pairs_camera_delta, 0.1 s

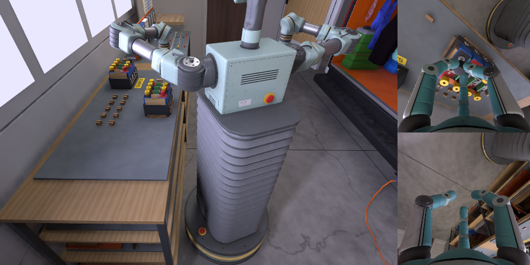R 468 -384 1249, -1 77 64, -100 0 -2, 34, tips 0 -25 146, 22 12 147, -22 12 147. L -186 -336 1246, -1 77 64, 92 26 -30, 14, tips 0 7 146, 17 -9 146, -17 -10 146. Base. Camera 729, 1 -77 -64

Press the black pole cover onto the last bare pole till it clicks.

R: position x=+0 y=+0 z=+0 rotation rx=+0.1 ry=+0.0 rz=+0.0 grip=+1 thumb thumb_x=+0 thumb_y=+0 thumb_z=+0 index index_x=+0 index_y=+1 index_z=+0 middle middle_x=-1 middle_y=+0 middle_z=+0 | L: position x=+0 y=+2 z=+2 rotation rx=+0.1 ry=+0.0 rz=-0.1 grip=-14 thumb thumb_x=+0 thumb_y=-5 thumb_z=-2 index index_x=-12 index_y=+5 index_z=-5 middle middle_x=+13 middle_y=+4 middle_z=-6 | base forward=+0 left=+0 turn_left=+0.0
